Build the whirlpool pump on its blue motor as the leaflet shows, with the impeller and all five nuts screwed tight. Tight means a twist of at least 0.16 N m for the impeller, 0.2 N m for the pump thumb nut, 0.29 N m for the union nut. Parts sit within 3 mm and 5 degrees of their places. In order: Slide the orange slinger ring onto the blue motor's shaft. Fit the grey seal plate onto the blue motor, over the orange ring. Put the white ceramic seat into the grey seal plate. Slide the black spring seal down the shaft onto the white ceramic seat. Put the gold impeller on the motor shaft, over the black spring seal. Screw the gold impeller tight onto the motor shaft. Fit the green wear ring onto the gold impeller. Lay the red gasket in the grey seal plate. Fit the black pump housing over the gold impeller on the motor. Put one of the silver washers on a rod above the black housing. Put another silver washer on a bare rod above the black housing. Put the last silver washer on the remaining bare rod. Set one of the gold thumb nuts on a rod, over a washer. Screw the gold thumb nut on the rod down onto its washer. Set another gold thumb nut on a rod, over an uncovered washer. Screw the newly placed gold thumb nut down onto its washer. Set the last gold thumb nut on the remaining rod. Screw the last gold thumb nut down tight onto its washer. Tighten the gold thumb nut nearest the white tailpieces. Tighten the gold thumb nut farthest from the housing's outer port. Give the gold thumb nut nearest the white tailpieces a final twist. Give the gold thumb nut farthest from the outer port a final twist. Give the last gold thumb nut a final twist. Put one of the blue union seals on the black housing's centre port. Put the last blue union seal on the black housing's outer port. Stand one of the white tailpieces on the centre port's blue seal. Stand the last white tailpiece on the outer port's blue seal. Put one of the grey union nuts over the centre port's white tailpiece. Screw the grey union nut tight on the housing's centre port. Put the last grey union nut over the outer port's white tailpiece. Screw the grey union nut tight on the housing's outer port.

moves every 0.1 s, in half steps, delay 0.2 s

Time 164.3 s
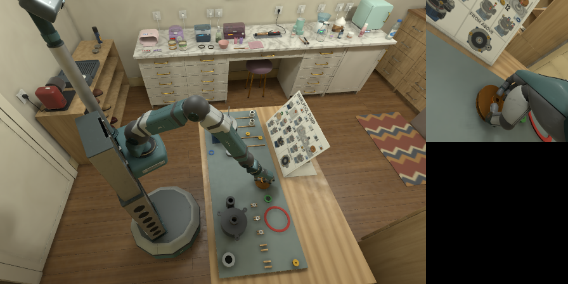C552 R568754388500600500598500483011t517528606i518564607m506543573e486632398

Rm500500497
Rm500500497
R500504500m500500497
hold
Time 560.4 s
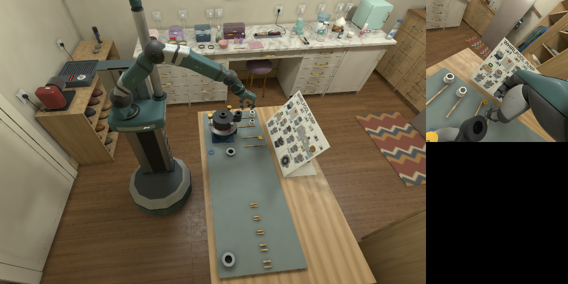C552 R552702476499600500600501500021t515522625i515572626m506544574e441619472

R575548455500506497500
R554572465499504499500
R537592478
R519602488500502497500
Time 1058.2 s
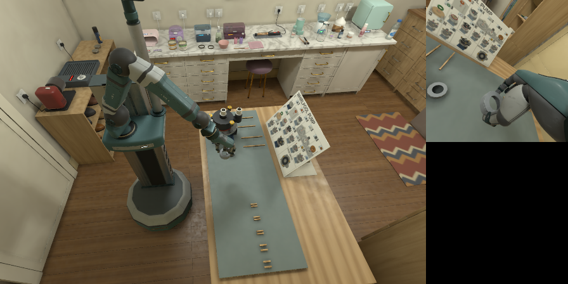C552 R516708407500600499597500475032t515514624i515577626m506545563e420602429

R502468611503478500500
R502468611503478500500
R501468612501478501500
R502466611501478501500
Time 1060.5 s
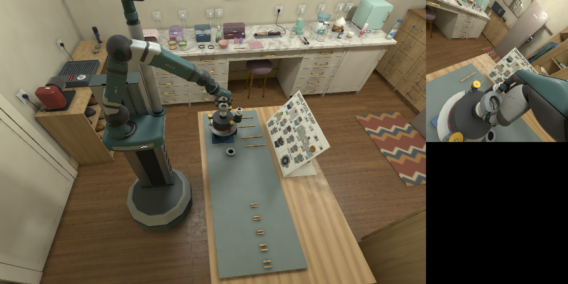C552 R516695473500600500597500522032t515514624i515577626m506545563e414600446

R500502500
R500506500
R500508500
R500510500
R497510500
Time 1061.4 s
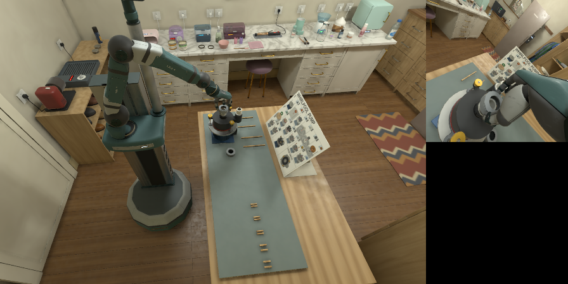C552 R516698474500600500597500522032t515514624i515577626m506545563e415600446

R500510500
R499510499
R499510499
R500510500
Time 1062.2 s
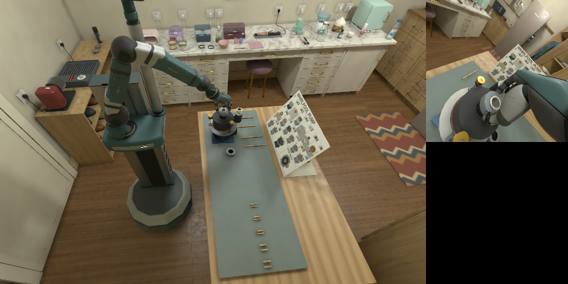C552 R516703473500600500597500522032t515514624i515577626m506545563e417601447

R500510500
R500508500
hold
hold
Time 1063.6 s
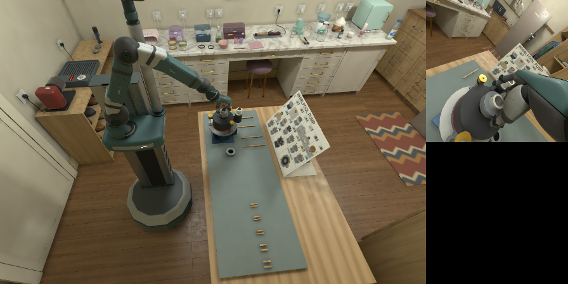C552 R516706474500600500597500522030t495515624i536575625m506545567e419602447

Rt512512501i493489498
R500500500i493490498
Rt512509501i492491498
Rt513509500i491491498m500500501
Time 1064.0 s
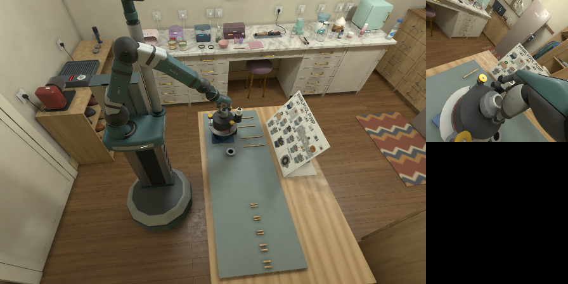C552 R516706473500600500597500522022t495520624i535569625m506545568e419602447

Rt514510499i490491497
Rt516511498i489491497
Rt516512498i489490497
Rt515513498i490489498
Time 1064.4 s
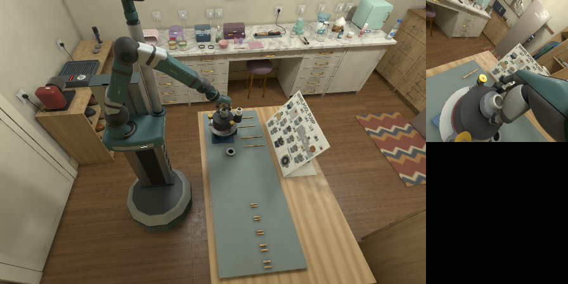C552 R516706474500600500597500522028t502516625i527573626m506545569e419602447

Rt513514498
Rt507500500i496500500
Rt504498500i498502500
Rt502496500i499504500
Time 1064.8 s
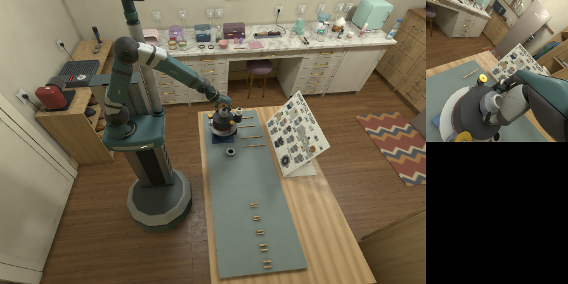C552 R516706474500600500597500523032t515514625i515577626m506545569e419602447

Rt498497500i501503500
Rt489498500i510501500
Rt480503500i518497500
Rt477507499i521493500
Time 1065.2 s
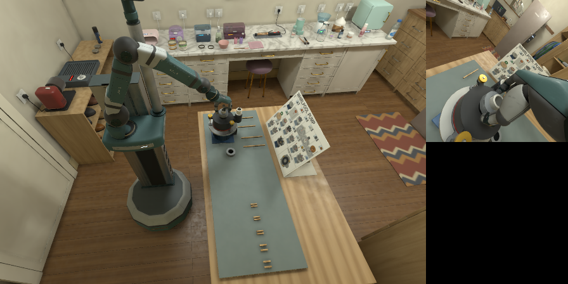C552 R516706474500600500597500522037t518510625i514580626m506545569e419602447

Rt484509499i514492500
Rt496511500i504490499
Rt506514500i496487498
Rt510515500i493486497
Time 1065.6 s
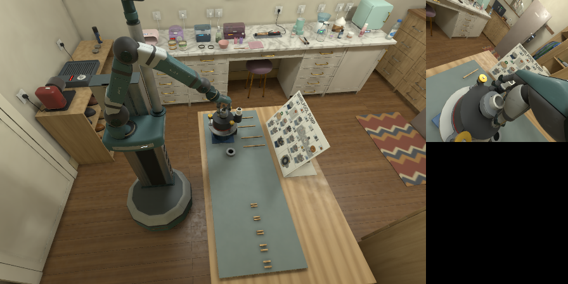C552 R516706473500600500597500522028t493516624i537574626m506545569e419602447

Rt511511501i493489498
Rt512510501i493490498
Rt513509500i491491498
R500500500t514510499i490491497
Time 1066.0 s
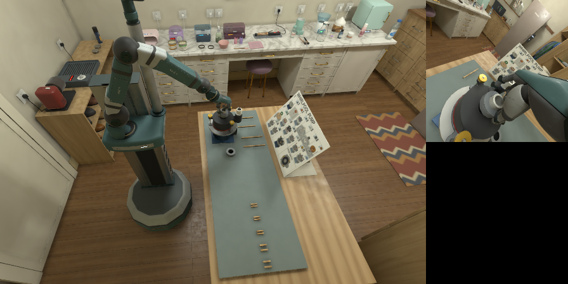C552 R516706473500600500597500522023t496520624i535569625m506545569e419602447

Rt515510499i489491498
Rt516511498i489491497
Rt516513498i490489498
Rt514514498i492488498
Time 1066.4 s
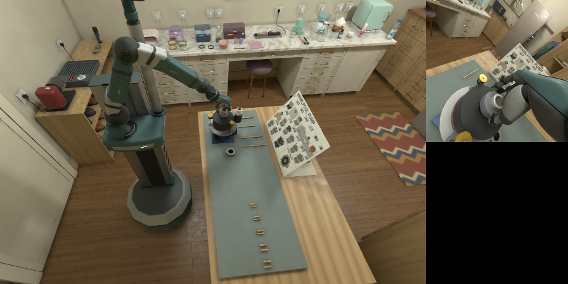C552 R516706474500600500597500522029t502516624i527573626m506545569e419602447

Rt511515498i495487498
Rt504499500i496501500
Rt502496500i498504500
Rt500495500
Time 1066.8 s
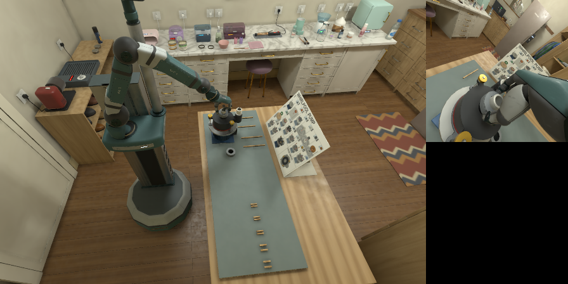C552 R516706474500600500597500523032t517514625i514577626m506545569e419602447

Rt493497500i506502500
Rt484501500i516499500
Rt478506500i522494500
Rt481508499i519492500
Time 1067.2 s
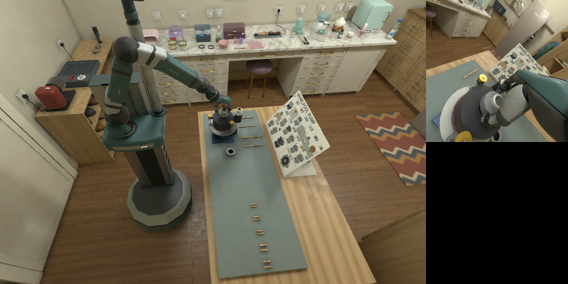C552 R516706474500600500597500522038t516510625i514581626m506545569e419602447

Rt491510499i508490499
Rt502513500i498488499
Rt508515501i493486498
Rt511511501i493489498
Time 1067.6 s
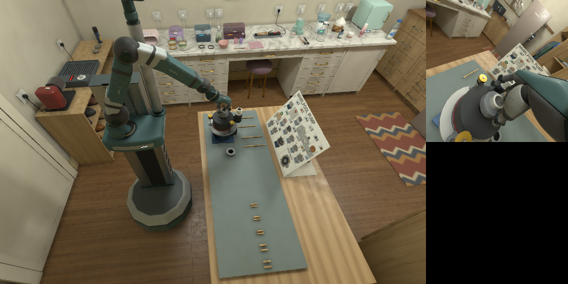C552 R516706473500600500597500522025t494518624i537571625m506545569e419602447

Rt511510501i493490498
Rt512509500i492491498
Rt513509499i490491497
Rt514510499i489492497
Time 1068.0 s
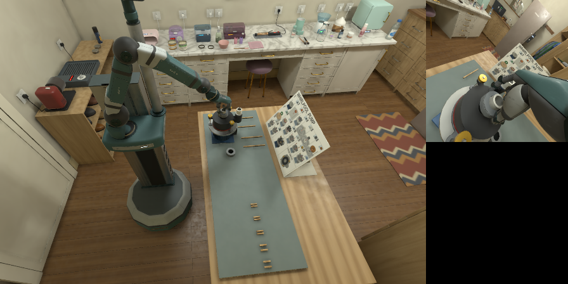C552 R516706473500600500597500522023t496519625i535569626m506545569e419602447

Rt516511498i489491497
Rt515512498i489490497
Rt514513498i491488498
Rt512514498i494487498
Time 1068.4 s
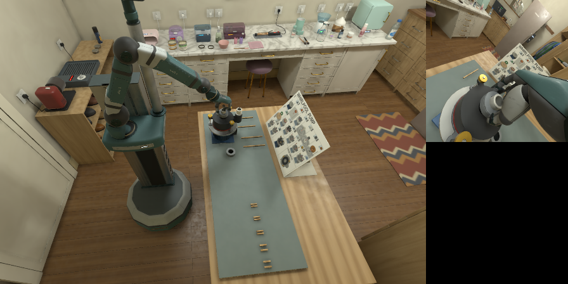C552 R516706474500600500597500523031t507515625i523575626m506545569e419602447

Rt505500500i495500500
Rt503497500i498503500
Rt501495500i499504500
R499500499t496497500i503503500
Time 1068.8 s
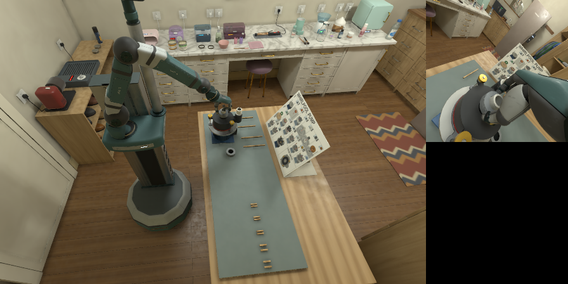C552 R516706474500600500597500523033t518513625i514578626m506545569e419602447

Rt487499500i512501500
Rt479504500i519496500
Rt479508499i521492500
R500500500t487510499i513491499
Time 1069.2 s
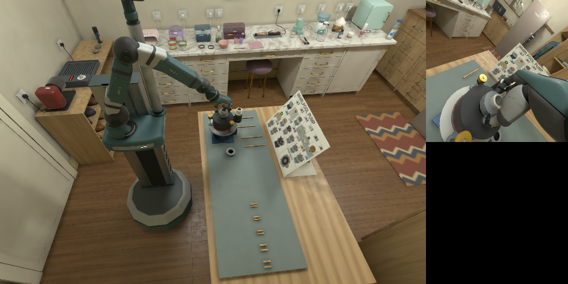C552 R516706473500600500597500522038t510510625i521581626m506545569e419602447

Rt498512500i502489499
Rt506514500i494486498
Rt509515500i493486498
Rt511510501i493490498
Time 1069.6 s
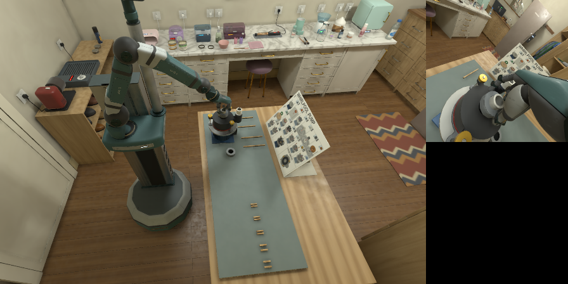C552 R516706473500600500597500522023t494519624i536570625m506545569e419602447

Rt512509501i492491498
Rt513509500i490492498
Rt515510499i490492497
Rt515511498i489491497
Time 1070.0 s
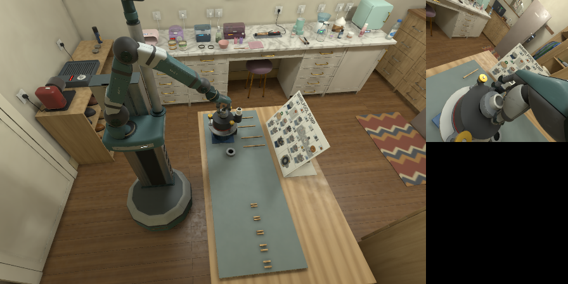C552 R516706474500600500597500522024t497518625i533570626m506545569e419602447

Rt515512498i489490497
Rt514513498i490489498
Rt513514498i493487498
Ri496487498
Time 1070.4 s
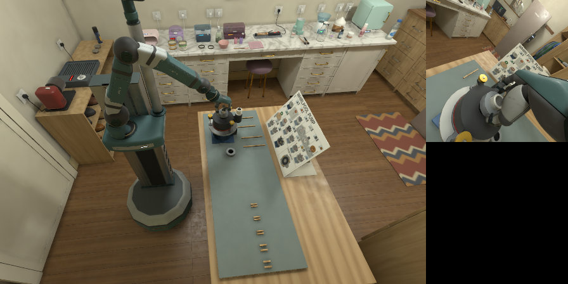C552 R516706474500600500597500523031t509514624i521576625m506545569e419602447

Rt504498500i497502500
Rt501495500i498504500
Rt498495500i500504500
Rt491497500i508502500
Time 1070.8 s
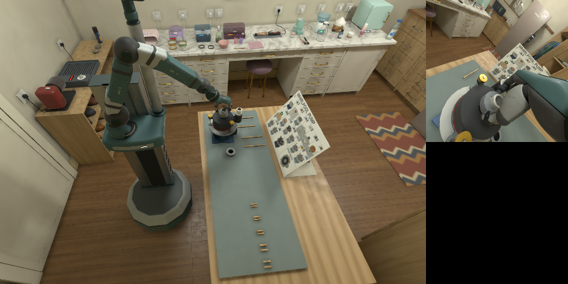C552 R516706474500600500597500523033t518514625i514577625m506545569e419602447

Rt482502500i517498500
Rt478507500i522493500
Rt483510499i517491500
Rt493511500i506490500
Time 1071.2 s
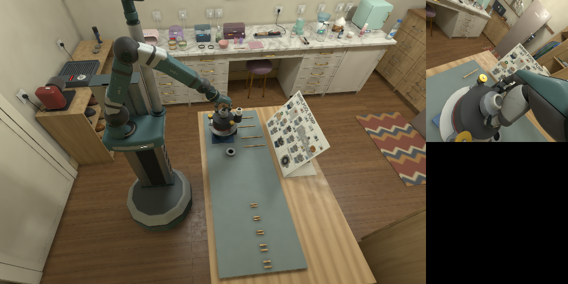C552 R516706474500600500597500522037t505510625i525580626m506545569e419602447

Rt504514501i497488499
Rt508515500i492486497
Rt511511501i493489498
Rt512509501i493490498
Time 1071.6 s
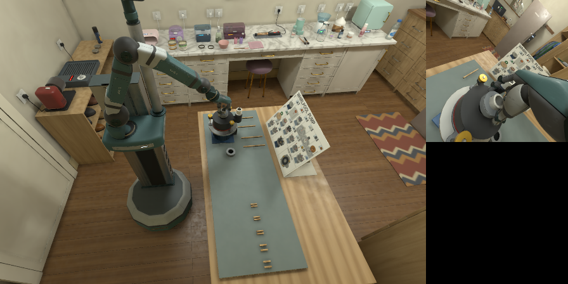C552 R516706473500600500597500522022t494520625i536569626m506545569e419602447

R500500500t513509500i492491498
Rt514509499i491492497
Rt515510498i489492497
Rt516511498i489491497
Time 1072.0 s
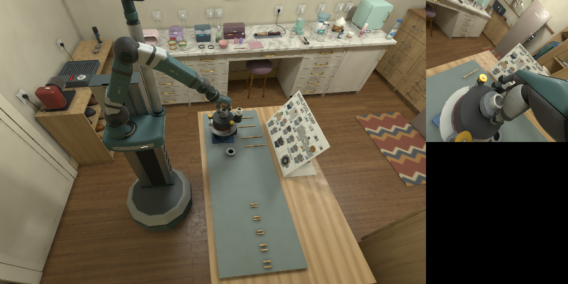C552 R516706473500600500597500522025t499518625i532571626m506545569e419602447

Rt515512498i489489498
Rt514514498i491488498
Rt511515498
Rt505500500i496501500
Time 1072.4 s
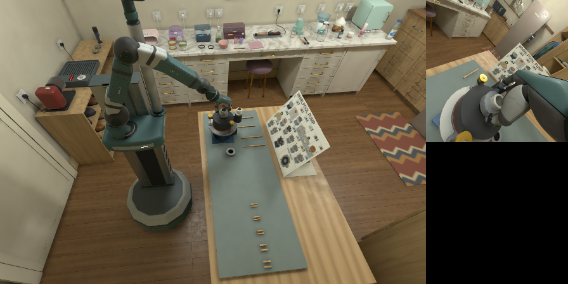C552 R516706474500600500597500523032t511514624i519576626m506545569e419602447

Rt502496500i498503500
Rt501495500i499504500
Rt495496500i505503500
Rt486500500i514500500
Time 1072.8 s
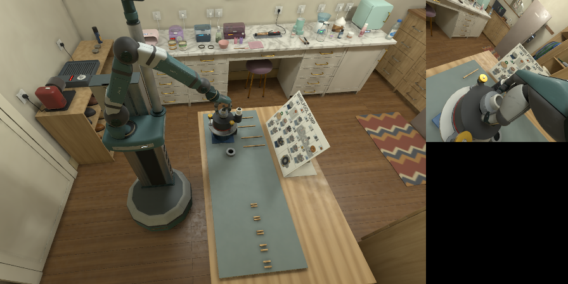C552 R516706474500600500597500523034t518513625i513579626m506545569e419602447

Rt478505500i521495500
Rt479509499i520492500
Rt488510499i510491499
Rt500513500i500488499
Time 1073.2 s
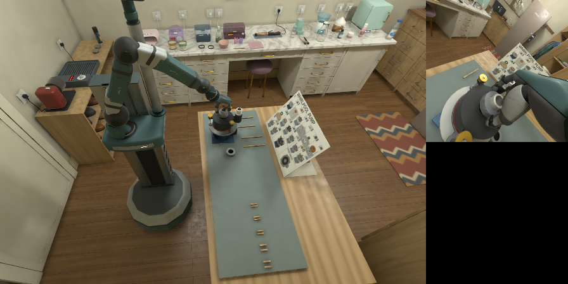C552 R516706474500600500597500522037t505510625i527580626m506545569e419602447

Rt507515501i493486498
R500500500t512511501i493488498
Ri493490498
Rt512509500i492491498
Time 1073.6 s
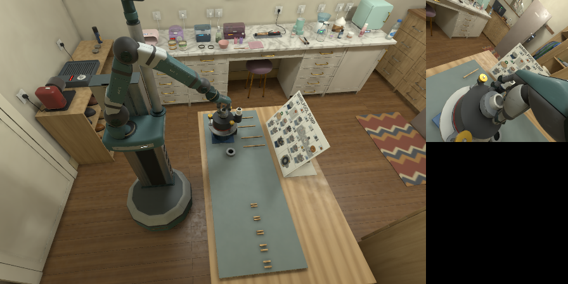C552 R516706473500600500597500522021t494521624i535569625m506545569e419602447

Rt513509500i491491498
Rt515510499i490492497
Rt515511498i489491497
Rt516512498i489490497
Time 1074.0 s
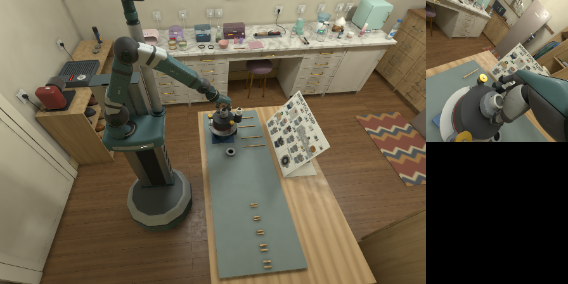C552 R516706474500600500597500522025t498518625i532571626m506545569e419602447

Rt514513498i490488498
Rt512514498i493487498
Rt506500500i495500500
Rt503498500i497502500
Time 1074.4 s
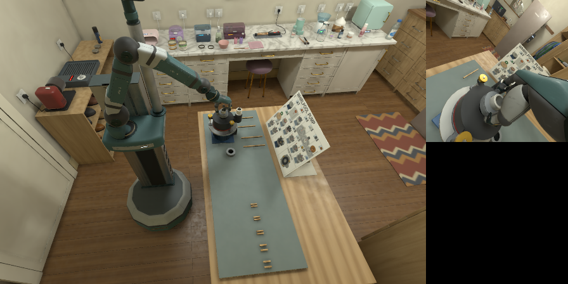C552 R516706474500600500597500523032t513514625i517576626m506545569e419602447

Rt502495500i499504500
Rt498496500i502503500
Rt489498500i510501500
Rt480503500i518497500
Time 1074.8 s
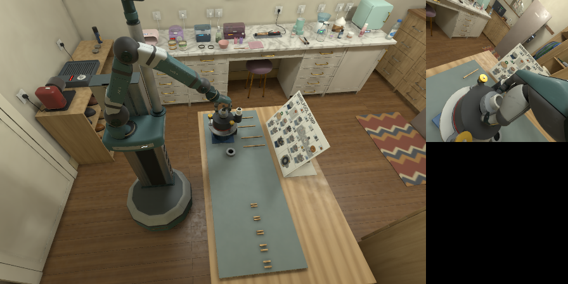C552 R516706474500600500597500523037t518511625i513580626m506545569e419602447

Rt478508500i521493500
Rt485510499i515492499
Rt496512500i504489499
Rt505514500i495487498
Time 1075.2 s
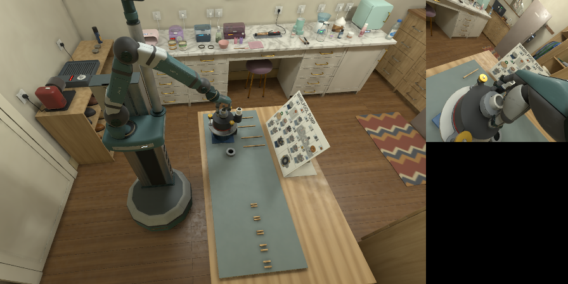C552 R516706474500600500597500522033t496513625i534576626m506545569e419602447

Rt509515500i492486498
Rt511510501i493490499
Rt512509500i493490498
R500500500t513509500i492491498
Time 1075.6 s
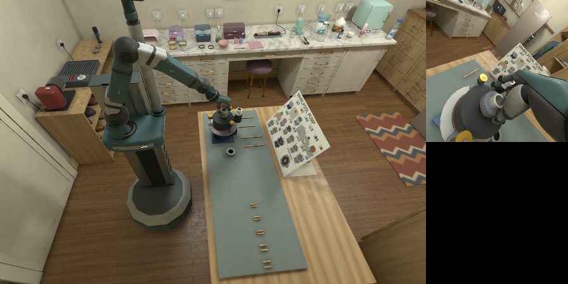C552 R516706473500600500597500522021t495521624i535569625m506545569e419602447

Rt514509499i491491497
Rt515510499i489492497
Rt516511498i489491497
Rt516513498i490489498
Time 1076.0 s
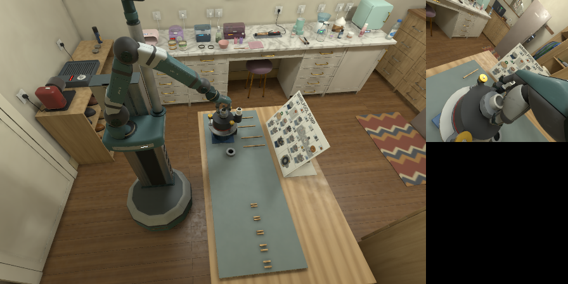C552 R516706474500600500597500522026t500517624i530571626m506545569e419602447

Rt514514498i492488498
Rt511515498i495487498
Rt504499500i496501500
Rt502495500i498504500
